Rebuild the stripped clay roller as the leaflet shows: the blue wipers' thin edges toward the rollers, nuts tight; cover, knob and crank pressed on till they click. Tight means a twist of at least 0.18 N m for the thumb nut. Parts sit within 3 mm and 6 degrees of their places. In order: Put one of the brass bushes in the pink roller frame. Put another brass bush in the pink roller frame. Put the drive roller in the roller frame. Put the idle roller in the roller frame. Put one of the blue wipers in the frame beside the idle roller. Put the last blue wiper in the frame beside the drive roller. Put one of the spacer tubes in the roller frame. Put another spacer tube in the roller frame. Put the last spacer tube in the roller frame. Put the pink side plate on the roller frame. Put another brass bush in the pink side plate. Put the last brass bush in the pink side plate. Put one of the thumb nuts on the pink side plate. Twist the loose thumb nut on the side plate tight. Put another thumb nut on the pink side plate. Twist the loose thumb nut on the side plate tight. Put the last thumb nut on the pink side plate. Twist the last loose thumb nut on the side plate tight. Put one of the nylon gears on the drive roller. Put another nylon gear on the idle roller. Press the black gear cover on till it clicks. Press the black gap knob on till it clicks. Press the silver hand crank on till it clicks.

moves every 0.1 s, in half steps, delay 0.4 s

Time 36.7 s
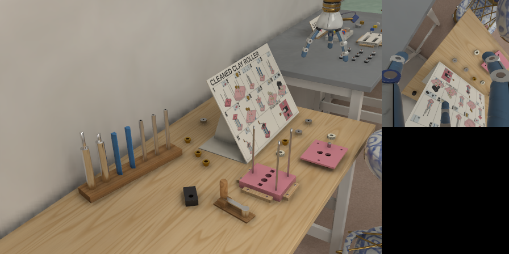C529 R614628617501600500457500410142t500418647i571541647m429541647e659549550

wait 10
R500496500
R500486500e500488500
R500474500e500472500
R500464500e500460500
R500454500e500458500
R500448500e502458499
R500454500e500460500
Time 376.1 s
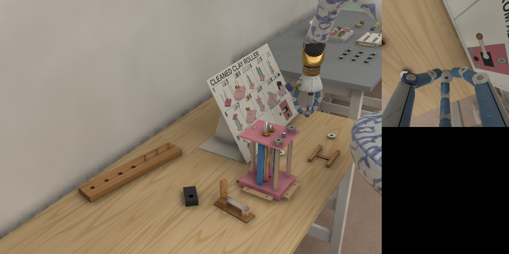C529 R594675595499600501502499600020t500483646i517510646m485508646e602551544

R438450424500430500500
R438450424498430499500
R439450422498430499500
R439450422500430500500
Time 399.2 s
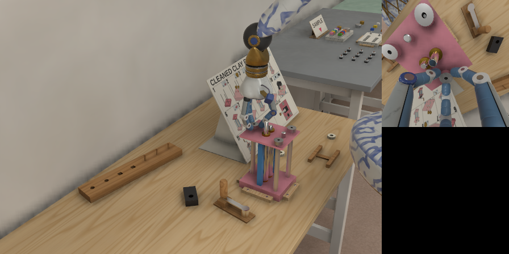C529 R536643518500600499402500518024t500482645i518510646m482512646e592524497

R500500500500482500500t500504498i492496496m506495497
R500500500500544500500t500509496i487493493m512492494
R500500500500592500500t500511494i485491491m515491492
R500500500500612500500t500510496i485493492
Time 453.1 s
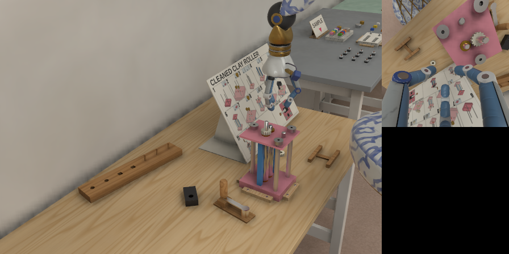C529 R555635532500600499402500518040t500472646i524514646m476514647e606516499

R518590535502494501500
R512596525
R506596513
R501590503
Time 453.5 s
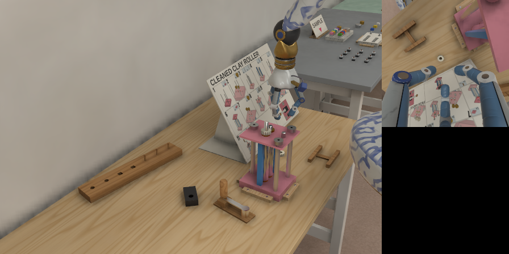C529 R562651546501600499401501511040t500472646i524514646m476514647e601523511

R500570500
R500548500
R498524499
hold
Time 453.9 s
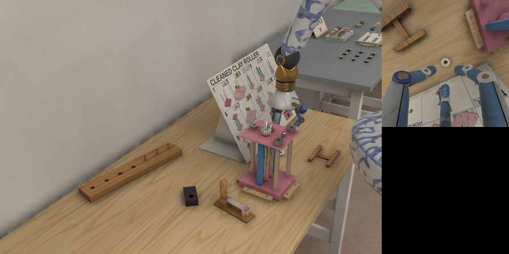C529 R564672551501600499400501508040t500472646i524514646m476514647e594536523

R500500500500498500500
hold
hold
R499518502
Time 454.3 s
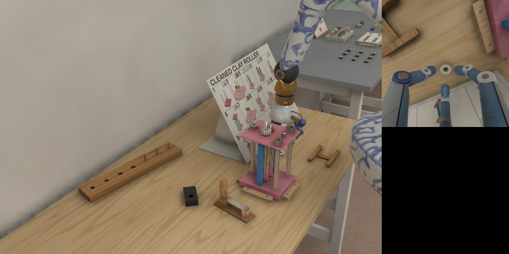C529 R564681551500600500400500508040t500472646i524514646m476514647e589544527

R499536502
R498536503
R501528503
R502516501
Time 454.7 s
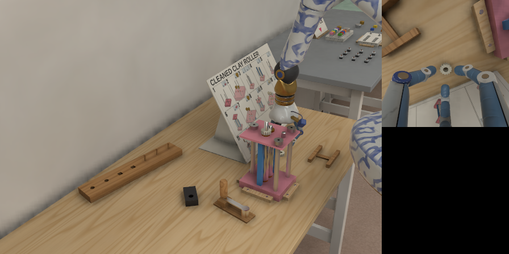C529 R564681551500600500400500507040t500472646i524514646m476514647e589544527

R500504500
hold
Rt500502500i498499500m502499500
Rt500504500i496498500m504498500
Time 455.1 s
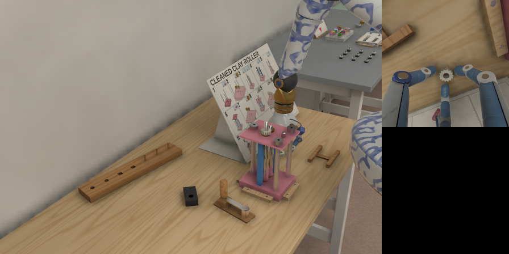C529 R564689552501600500400501507040t500472646i524514646m476514647e587550530

Rt500504500m504498500
Rt500504500i496498500m504498500
Rt500504500i496498500m504498500
Rt500504500i496498500m504498500
Rt500504500i496498500m504498500
Rt500504500i496497500m504498500
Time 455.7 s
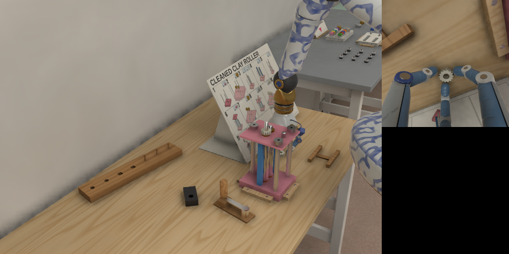C529 R564689551500600500400500507034t500475646i521512646m479512647e587550530

Rt500504500i496497500m504497500
Rt500502499i497498498m503498498
Rt500505498i493496496m508496496
Rt500508495i489494493m511494493
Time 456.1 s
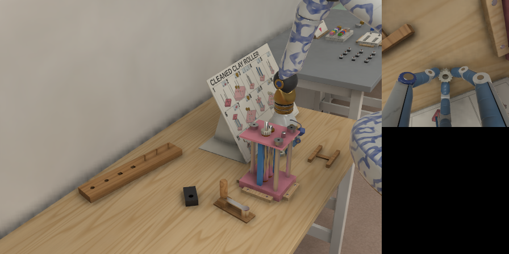C529 R564689551500600500400500507024t500480646i517510647m483510647e587550530

Rt500508496i489494494m511494494
Rm510494495
Ri490495495
hold
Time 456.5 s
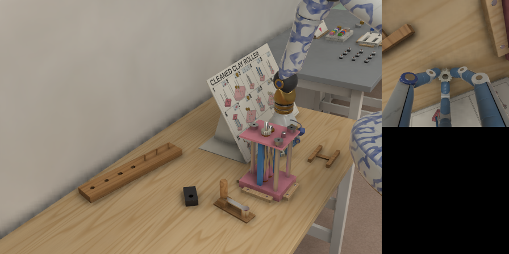C529 R564689551500600500400500507021t500481647i516509646m484509646e587550530

hold
R500482500
R500460500
R500436500
R501420498
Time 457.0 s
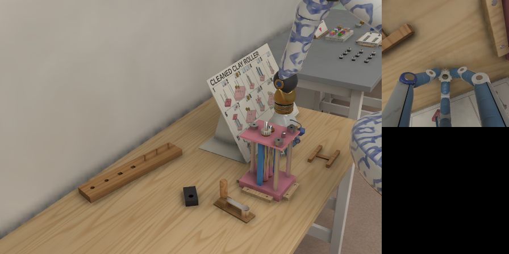C529 R564689551500600500400500507021t500481646i516509646m484509646e587550530

R500406500
R499402497500498500500
R495404490500490500500e535440454
R490406479498480499500
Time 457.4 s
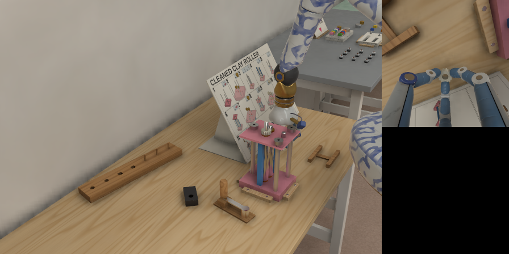C529 R564681551500600500400500507021t500481646i516509646m484509646e589544527

R481412464498468499500
R473420449499454497500
R467434438501442498500
R462446430500436500500
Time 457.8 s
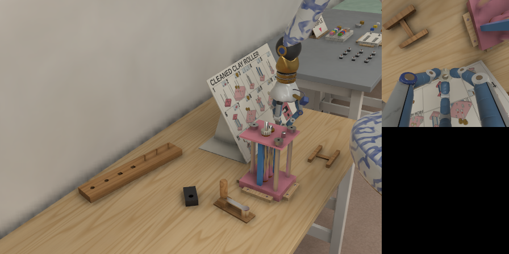C529 R564660550499600501400499504021t500481646i516509646m484509646e598529518

R460456426498432499500
R458464425498430499500
R460476426500434500500
R466490435500442500500
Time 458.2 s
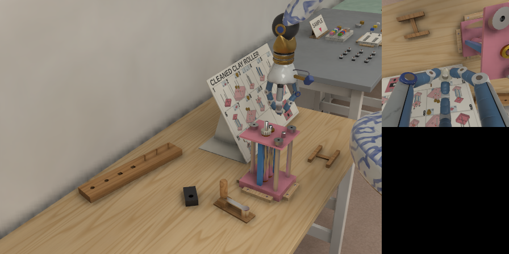C529 R557641538500600501406500466021t500481646i516509646m484509646e606519506

R476510456500460500500
R488524478498480499500
R495520492497492501500
hold
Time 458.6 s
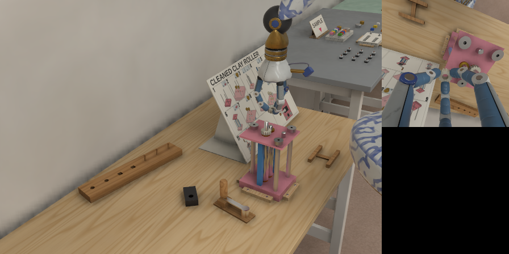C529 R549634524500600500430500428021t500481646i516509646m484509646e607517502

hold
hold
R505504489
R510508480
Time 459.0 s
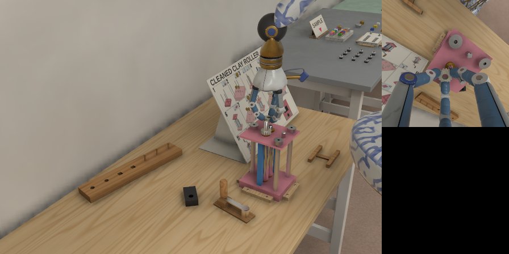C529 R546637517501600500446500416021t500481646i516509646m484509646e604519503

R507506486
hold
hold
hold
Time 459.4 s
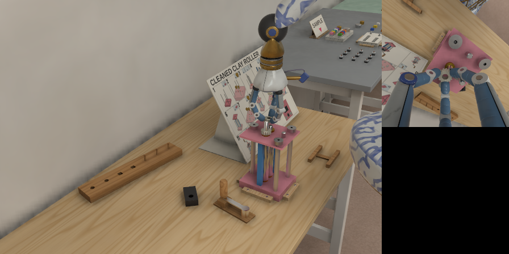C529 R546638516500600500446500416021t500481646i516509646m484509646e604519503

hold
R500502500
R500506500
R500508500
R500508500
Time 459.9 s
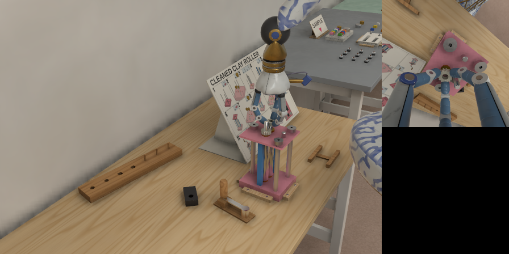C529 R547639515500600500446500416021t500481646i516509646m484509646e604518502

R500510500
R500510500
R501510498
R501510498
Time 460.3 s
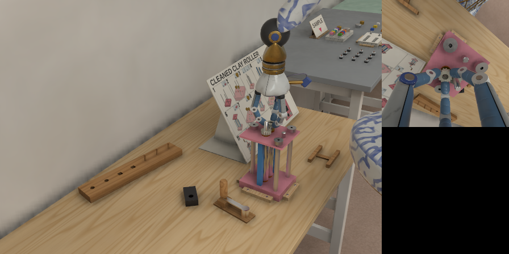C529 R547640515500600500446500416021t500481646i516509646m484509646e603519502

R500508500i491494496
hold
R500500500
hold
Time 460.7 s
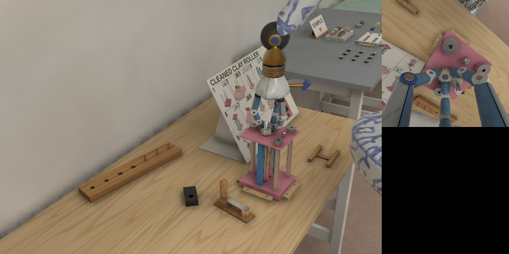C529 R547642514500600500446500416021t500481646i516509646m484509646e602520503

hold
hold
hold
hold
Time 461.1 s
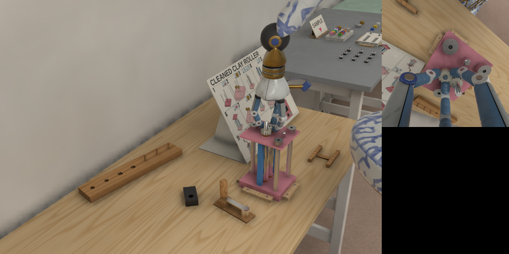C529 R547643514500600500446500416021t500482646i516509646m485509646e601520503

Ri491495496m509495496
Rt500504499i495497498m504497498
Rt500499500i500500501m500499500
Ri501500500m499500500
Rt500498500i502501500m499501500
Rt500498500m498501500
hold
hold
Ri501501500m499501500
Rm499501500
Rt500499500i501501500m499501500
Ri501501500m499501500
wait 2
R500484500
